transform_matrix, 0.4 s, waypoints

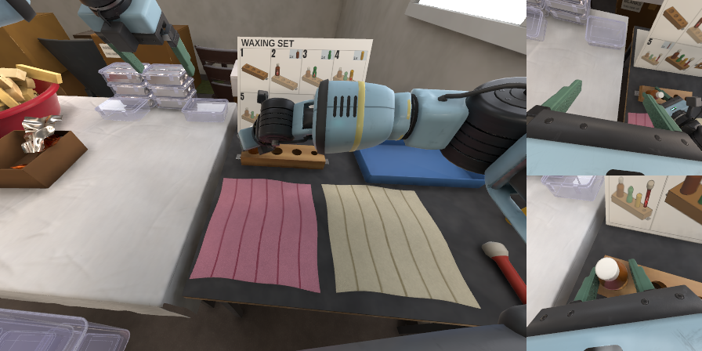R 685 -20 53, 65 22 -73, 33 -94 1, 51. L 692 163 265, 48 -13 -87, -26 -97 0, 110. Base. Camera 240 -8 397, 67 -7 -74, -10 -100 0
right matrix: 0.686 0.327 0.650 0.685 0.242 -0.945 0.220 -0.020 0.686 0.006 -0.728 0.053; gripper: 0.051
left matrix: 0.837 -0.261 0.481 0.692 -0.224 -0.965 -0.133 0.163 0.499 0.004 -0.867 0.265; gripper: 0.110
base: 0.000 0.000 0.000

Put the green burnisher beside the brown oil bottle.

right matrix: 0.686 0.327 0.649 0.668 0.243 -0.945 0.220 -0.026 0.686 0.006 -0.728 0.074
